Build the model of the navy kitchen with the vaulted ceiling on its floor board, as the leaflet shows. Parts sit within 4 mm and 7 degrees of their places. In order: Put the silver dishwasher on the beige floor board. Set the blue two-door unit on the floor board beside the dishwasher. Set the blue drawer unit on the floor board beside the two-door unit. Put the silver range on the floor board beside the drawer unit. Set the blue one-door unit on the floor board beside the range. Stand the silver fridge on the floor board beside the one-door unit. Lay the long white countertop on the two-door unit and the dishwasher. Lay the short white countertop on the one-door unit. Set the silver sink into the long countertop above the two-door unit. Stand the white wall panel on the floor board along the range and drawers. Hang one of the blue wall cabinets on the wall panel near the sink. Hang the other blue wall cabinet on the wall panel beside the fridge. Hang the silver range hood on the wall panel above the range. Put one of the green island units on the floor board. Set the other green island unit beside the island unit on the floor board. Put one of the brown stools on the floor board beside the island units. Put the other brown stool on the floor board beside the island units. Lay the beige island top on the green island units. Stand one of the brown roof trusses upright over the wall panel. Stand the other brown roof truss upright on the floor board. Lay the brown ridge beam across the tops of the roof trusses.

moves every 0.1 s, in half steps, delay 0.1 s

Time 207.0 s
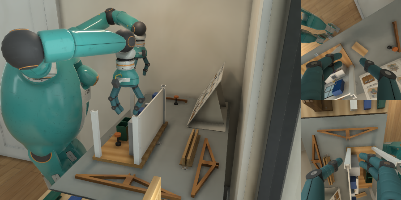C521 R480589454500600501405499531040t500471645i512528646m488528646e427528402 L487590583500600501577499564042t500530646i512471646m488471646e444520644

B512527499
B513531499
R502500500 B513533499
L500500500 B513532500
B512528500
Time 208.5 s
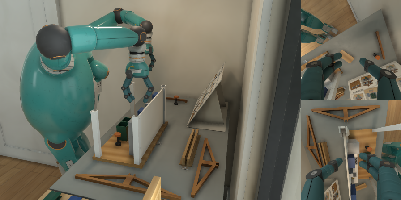C521 R488589480499600500405499531040t500471645i512528646m488528646e434528427 L495591609500600501577500564042t500530646i512471646m488471646e452521668

hold
L508504503500514498500
L517514508498528496500
L529524509498546498500
L537528512500560500500
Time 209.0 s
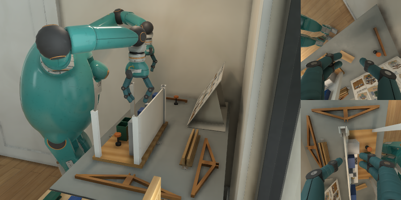C521 R488589480499600500405499531040t500471645i512528646m488528646e434528427 L499593610501600500588499548042t500530646i512471646m488471646e453523669

L543528512500568500500
L545526514500574500500
L545524516500576500500
L547522517500578498500e517520490
L547522515500576498500
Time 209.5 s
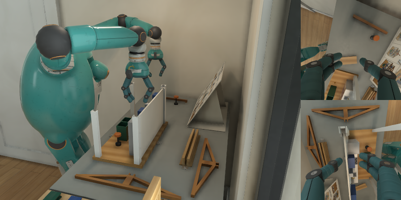C521 R488589480499600500405499531040t500471645i512528646m488528646e434528427 L511600614501600500598499481042t500530646i512471646m488471646e458531667

L547520515500576498500
L547520515500576500500
L547520515500578500500
L547522515500578498500
L547522517500578498500
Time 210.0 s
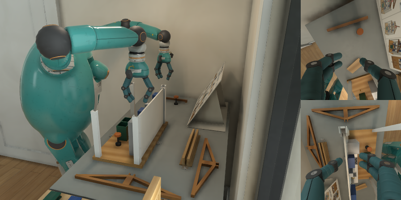C521 R488589480499600500405499531040t500471645i512528646m488528646e434528427 L523606618501600500562499422042t500530646i512471646m488471646e463538663

L547522515500576498500
L547524515500576498500
L545526514500576498500
L545528514500576500500
L543534514500568500500
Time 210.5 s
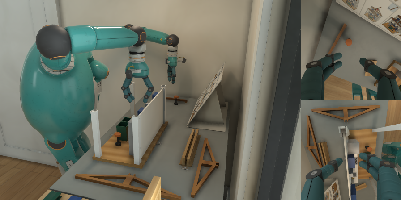C521 R488589480499600500405499531040t500471645i512528646m488528646e434528427 L536613622500600499496499400042t500530646i512471646m488471646e469546656

L535540511500556498500
L522544506500536498500
L508544503
L500530500
L500514500
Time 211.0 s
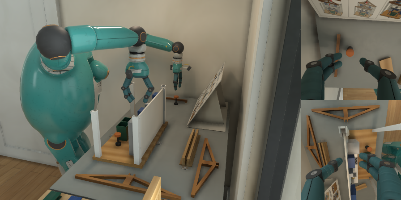C521 R488589480499600500405499531040t500471645i512528646m488528646e434528427 L541623624501600499469499405042t500530646i512471646m488471646e471553651

hold
hold
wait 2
L500500500
L498504500
L498506500
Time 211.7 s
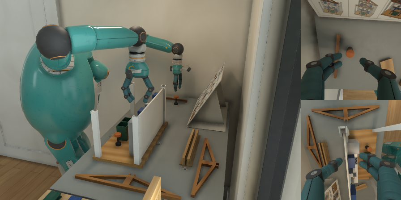C521 R488589480499600500405499531040t500471645i512528646m488528646e434528427 L541624624501600499469500405042t500530646i512471646m488471646e471554651

hold
hold
L500504500
L500522500
L498542500502502500500
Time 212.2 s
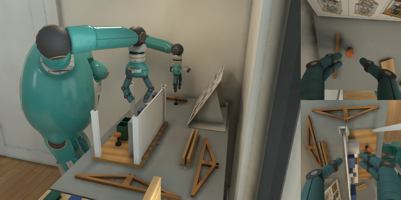C521 R488589480499600500405499531040t500471645i512528646m488528646e434528427 L540627624501600499469500405042t500530646i512471646m488471646e471555651

L498550502
L498548502
L500540500
L498530500
L500514502
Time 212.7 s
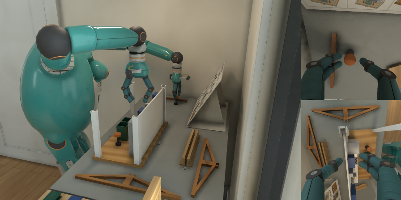C521 R488589480499600500405499531040t500471645i512528646m488528646e434528427 L540638624501600500468500405042t500530646i512471646m488471646e471561650

L500504500
hold
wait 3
Lt500491500i500508500m500508500
Lt500488500i500511500m500512500
Li500511500
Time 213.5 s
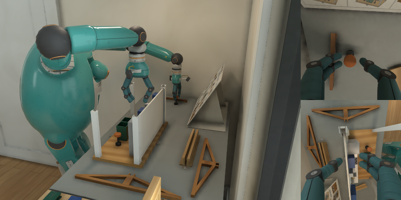C521 R488589480499600500405499531040t500471645i512528646m488528646e434528427 L540639624501600500468500405035t500526646i512474646m488474646e471561649

Lt500496499i500503500m500503500
Lt500491496i500506498m500506498
Lt500485493i500510496m500510496
L500488500t500485494i500512496m500512496
L500464500i500512496m500512496
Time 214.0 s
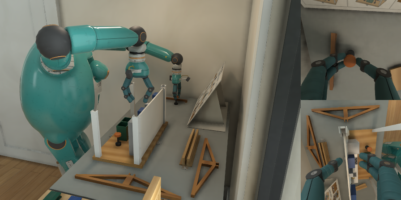C521 R488589480499600500405499531040t500471645i512528646m488528646e434528427 L540638624501600500468500405021t500519644i512480646m488481646e471561650

L495440491500504500500t500486495e497458508
L480426474500514500500e495446514
L463426450500526500500e492448517
L445440428500538502500
L436448413500546502500
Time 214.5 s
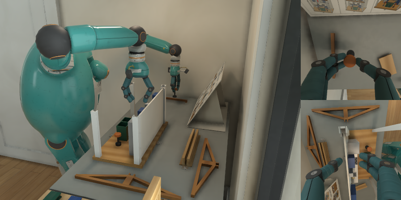C521 R488589480499600500405499531040t500471645i512528646m488528646e434528427 L534622617501600500455501410021t500518645i512480646m488481646e470549654

L433456407500548500500
L433462407500548500500
L433464409500550502500
L431464405498550502500
L431468407498550502500
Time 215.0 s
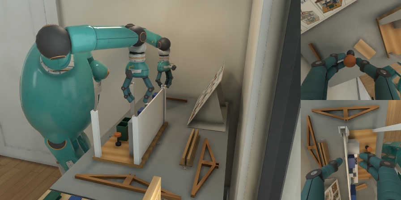C521 R488589480499600500405499531040t500471645i512528646m488528646e434528427 L516611592501600500420501440021t500518645i512480646m488481646e471541650

L431470407500550502500
L433470407500550502500
L431476405500550502500
L429484403500550502500
L431500405498550500500e515494429
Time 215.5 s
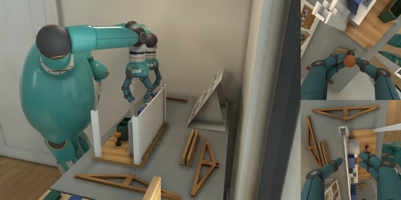C521 R488589480499600500405499531040t500471645i512528646m488528646e434528427 L497603566500600500401500483021t500518645i512480646m488481646e475538635

L431518405498550500500
L436540413498546502500
L440560418498542502500
L454574437500532500500
L473582463500520500500
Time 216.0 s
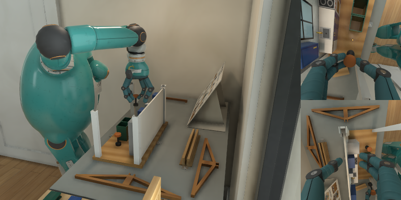C521 R488589480499600500405499531040t500471645i512528646m488528646e434528427 L479613542499600500403499526021t500518645i512480646m488481646e478544615

L489578485
L496562496498502500500
L500540500
L500520500
L500508502
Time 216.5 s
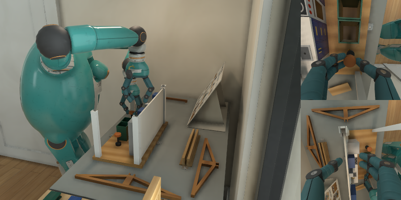C521 R488589480499600500405499531040t500471645i512528646m488528646e434528427 L477629539500600500405500532021t500518645i512480646m488481646e478553612

hold
hold
L500500500
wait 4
L500496500
hold
